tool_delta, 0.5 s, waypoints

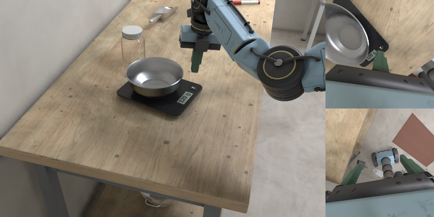R 529 334 1063, 0 100 0, 88 0 48, 110. L 92 559 888, -11 99 -1, 99 11 5, 0. Camera 1548, 0 63 78, 100 0 0

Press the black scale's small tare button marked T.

R500500500 L499500421500500500569
